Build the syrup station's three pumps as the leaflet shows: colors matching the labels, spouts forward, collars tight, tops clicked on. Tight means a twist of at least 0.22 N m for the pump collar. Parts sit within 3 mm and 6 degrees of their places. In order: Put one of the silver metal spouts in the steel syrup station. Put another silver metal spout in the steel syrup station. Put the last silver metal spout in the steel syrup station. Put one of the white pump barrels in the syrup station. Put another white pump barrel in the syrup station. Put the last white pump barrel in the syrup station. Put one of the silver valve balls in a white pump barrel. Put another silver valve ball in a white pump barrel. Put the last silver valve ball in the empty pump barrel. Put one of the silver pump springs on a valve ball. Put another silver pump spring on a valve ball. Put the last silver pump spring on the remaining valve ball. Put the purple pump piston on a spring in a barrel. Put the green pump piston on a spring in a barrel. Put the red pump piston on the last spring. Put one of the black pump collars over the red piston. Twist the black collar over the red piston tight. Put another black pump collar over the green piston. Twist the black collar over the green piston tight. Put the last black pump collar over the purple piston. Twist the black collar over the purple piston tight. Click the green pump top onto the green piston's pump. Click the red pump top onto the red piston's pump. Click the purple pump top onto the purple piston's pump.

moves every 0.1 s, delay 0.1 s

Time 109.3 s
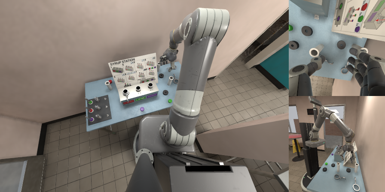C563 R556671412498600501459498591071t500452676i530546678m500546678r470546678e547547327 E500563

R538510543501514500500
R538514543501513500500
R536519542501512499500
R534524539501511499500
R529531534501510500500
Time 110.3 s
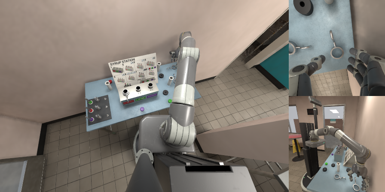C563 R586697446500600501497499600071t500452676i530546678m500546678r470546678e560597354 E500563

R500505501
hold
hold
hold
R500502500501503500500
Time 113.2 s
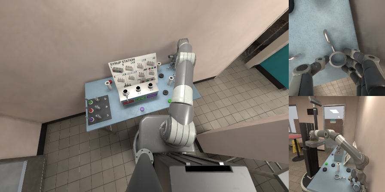C563 R586709446501600502509498600051t500465675i530527676m500540678r470526677e560607355 E500563

R497470498500497500500
R494459493500493501500
R486454486500489501500
R479454480500487500500
R472458474499486500500
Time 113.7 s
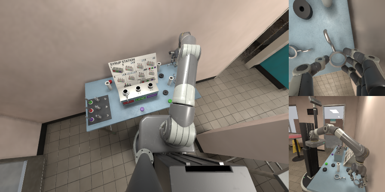C563 R583693443500600503499497600051t500465675i530527676m500540678r470526677e558589352 E500563

R467465468499485500500
R464472465499483500500
R462476464499482500500
R461480463498481500500
R461484463498481500500
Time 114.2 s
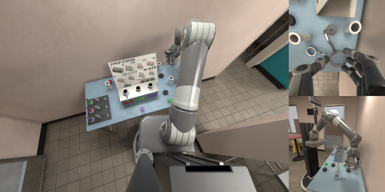C563 R565674426500600504469496595051t500465675i530527676m500540678r470526677e550559338 E500563

R461487463499481500500
R460489462499480500500
R460490462498480500500
R461491462498480500500
R461492463499480501500
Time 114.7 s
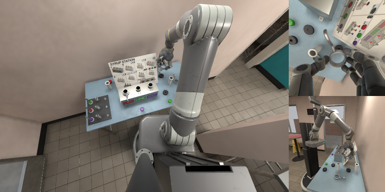C563 R543667406499600503435497576051t500465675i530527676m500540678r470526677e544542322 E500563

R460491462499480501500
R460491462499480500500
R460492462499481500500
R460493462499482500500
R460493462499482500500
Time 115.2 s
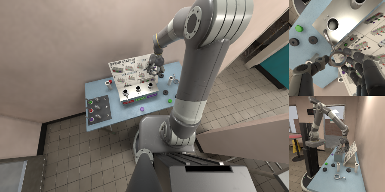C563 R521663384498600502411497546051t500465675i530527676m500540678r470526677e539532307 E500563

R459494461499483500500
R458496461499485500500
R460500462499487500500
R463503465499488501500
R471509472499491501500
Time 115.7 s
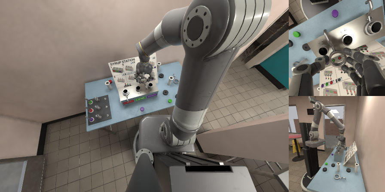C563 R498660363498600501401498517051t500465675i530527676m500540678r470526677e533527295 E500563

R480514481499494500500
R489515490499497500500
R496512497500499501500
R500506499
hold
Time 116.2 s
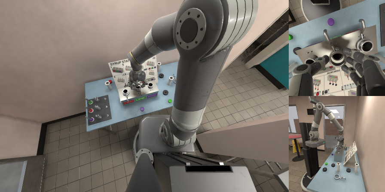C563 R488667354498600500400498506051t500465675i530527676m500540678r470526677e530528296 E500563

hold
hold
R501500500500503501500
R501500500500506501500
R501499500500507501500
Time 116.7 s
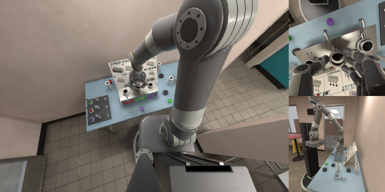C563 R488667354497600500401497510051t500465675i530527676m500540678r470526677e530528296 E500563

R500499500499506501500
R500500500499504501500
Rt500513498i500499500m500481496r500498499
hold
hold
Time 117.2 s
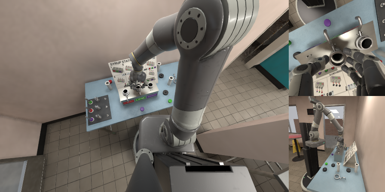C563 R488667354495600500402496517051t500465675i530527676m500540678r470526676e530528296 E500563

R500501500501498500500
R500503500501496500500
R501504499500495500500
R501505499
R500506500
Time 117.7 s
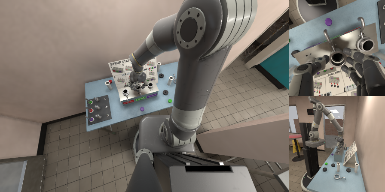C563 R488669354495600500401495512051t500465676i530527677m500540678r470526676e530528297 E500563

R500506500
R500505500
R500505500
R500505500
R500505500
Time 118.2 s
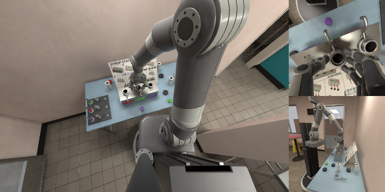C563 R488672354496600500401496512051t500465676i530527677m500540678r470526676e530529300 E500563

R500505500
R500505500
R500505500
R500505500
R500505500
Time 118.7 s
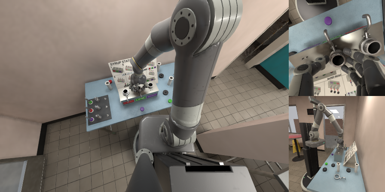C563 R488675354495600500401496512051t500465676i530527677m500540678r470526676e529530302 E500563

R500505499
R500505499
R500506500
R500505500
R500500500t500515496m500485498r500500501
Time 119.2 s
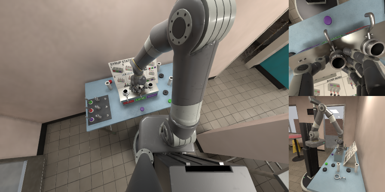C563 R488678354496600500401496512051t500465676i530527677m500540678r470526676e528532304 E500563

hold
hold
Rt500514496m500484497r500498499
hold
hold
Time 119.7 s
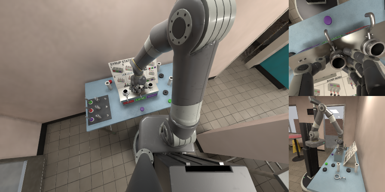C563 R488678353496600500401496512051t500466676i530528677m500541679r470527677e528532304 E500563

R500499501t500511497m500485498
Rt500505499i500499500m500494499r500499500
R500499500t500499500i500501500m500501500r500501500
Rt500498500i500502500m500502500r500502500
Rt500497500i500503500m500503500r500504500
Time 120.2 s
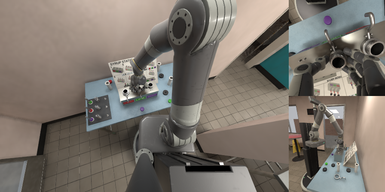C563 R488678354495600500401495512054t500465676i530528677m500542679r470527677e528531304 E500563

Rt500496500i500504500m500504500r500505500
Rt500489500i500513501m500509500r500514501
Ri500513501m500506499r500513501
Ri500511501m500501499r500511501
Rm500496499
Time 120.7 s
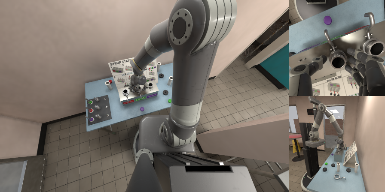C563 R488678354495600500401495512071t500456676i530540678m500550679r470540678e528531304 E500563

R500497500
R500491500m500497500
R500485500i500501500m500498500r500501500
R501479499
R502474501500503500500
